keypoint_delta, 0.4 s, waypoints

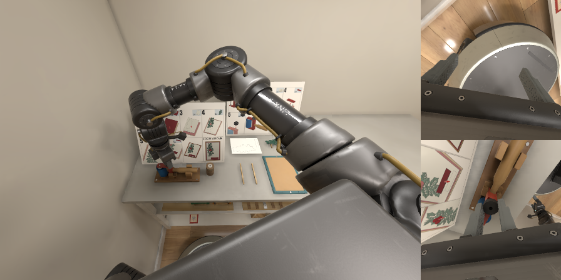R -180 515 322, 0 100 0, 62 0 -78, 25. L -256 1068 -112, 17 97 19, 70 -26 67, 110. Head -22 49. Camera 1446, 0 75 66, 100 0 0

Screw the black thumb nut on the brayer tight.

R500500500503500491496500510 L500500500500500500500500500
